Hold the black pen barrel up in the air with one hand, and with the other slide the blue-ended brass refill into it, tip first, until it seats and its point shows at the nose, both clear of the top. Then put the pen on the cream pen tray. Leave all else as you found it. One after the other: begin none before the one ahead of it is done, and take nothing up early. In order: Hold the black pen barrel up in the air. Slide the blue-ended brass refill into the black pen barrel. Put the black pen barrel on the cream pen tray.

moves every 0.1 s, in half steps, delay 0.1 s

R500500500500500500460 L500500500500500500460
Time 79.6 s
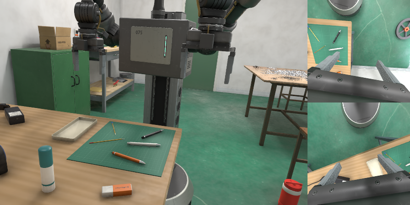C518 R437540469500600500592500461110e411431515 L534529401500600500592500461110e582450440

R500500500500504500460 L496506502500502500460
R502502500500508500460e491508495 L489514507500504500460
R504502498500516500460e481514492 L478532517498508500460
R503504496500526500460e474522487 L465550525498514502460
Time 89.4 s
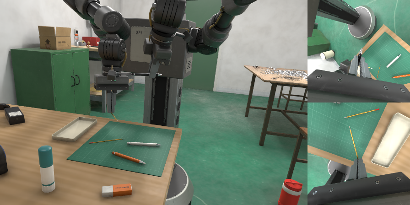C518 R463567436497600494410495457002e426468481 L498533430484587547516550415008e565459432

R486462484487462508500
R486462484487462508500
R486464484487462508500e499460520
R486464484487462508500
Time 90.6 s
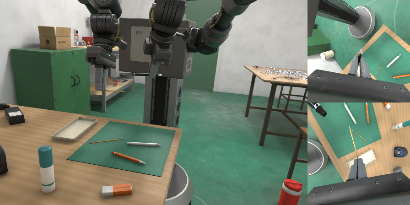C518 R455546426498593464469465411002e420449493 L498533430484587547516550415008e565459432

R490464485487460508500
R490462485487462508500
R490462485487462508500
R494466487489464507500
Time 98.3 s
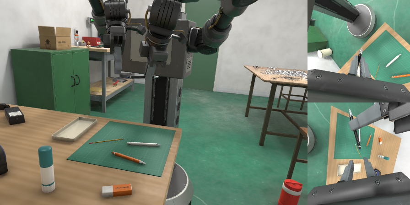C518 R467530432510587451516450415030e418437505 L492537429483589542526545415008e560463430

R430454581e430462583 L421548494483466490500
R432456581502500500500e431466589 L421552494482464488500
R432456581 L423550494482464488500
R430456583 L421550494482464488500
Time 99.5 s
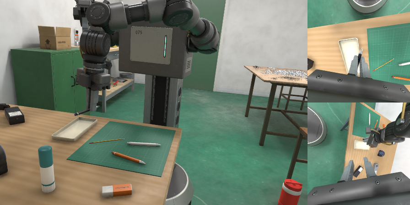C518 R434509471510587451516450415030e383433548 L445566426493600500585506448008e506482443

L466524498491484495500
L484508498494492499500
hold
hold
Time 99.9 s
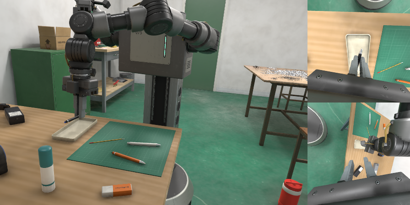C518 R434509471510587452516451414030e383433548 L439571426497600493591500458008e499486448

hold
hold
L500506500
L500514498
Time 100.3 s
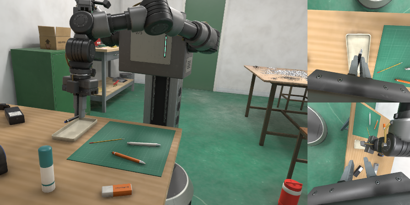C518 R434509471510587452516451414030e383433548 L439571426496600493591500458008e499486447

L500528498502502498500
L500536498
L500536500
L500528500
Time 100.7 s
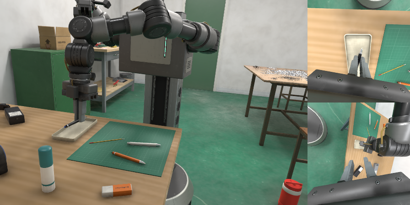C518 R434509471510587452516451414030e383433548 L439576425498600494590500457008e498491448

L500518500
L500510500e501518496
hold
hold
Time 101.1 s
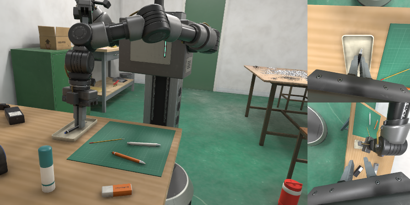C518 R434509471510587452516451414030e383433548 L439580425497600494590500457008e498494447

hold
hold
L500500500500502500512
hold
L500500500500500500500
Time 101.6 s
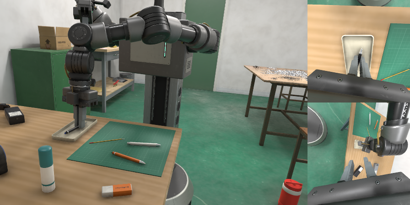C518 R434509471510587452516451414030e383433548 L439580425497600494590500456019e498494447

hold
L500492500
L500482500
L502462502
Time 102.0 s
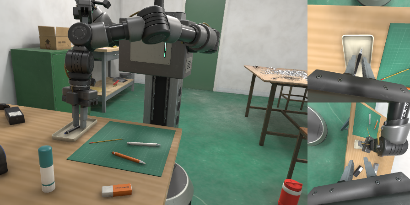C518 R434509471510587452516451414030e383433548 L439578425497600494590500456020e498493448

L502440504
L502422504
L500418504
L502428502
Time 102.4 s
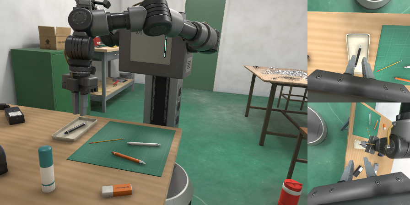C518 R434509471510587452516451414030e383433548 L439565426497600494590500456020e499484448

L502448502
L502470500
hold
L500498500
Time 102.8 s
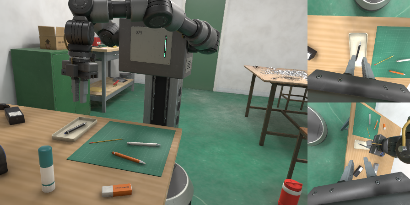C518 R434509471510587452516451414030e383433548 L440557426497600494590500456020e499480449

hold
hold
hold
hold
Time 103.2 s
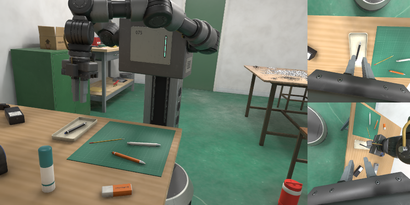C518 R434509471510587452516451414030e383433548 L439557426497600494590500456020e499480450

hold
hold
hold
hold
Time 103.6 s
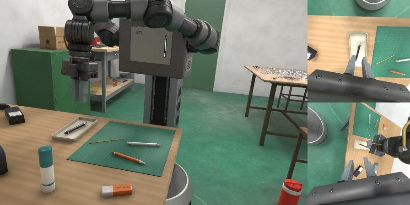C518 R434509471510587452516451414030e383433548 L439557426497600494590500456020e499480450

done
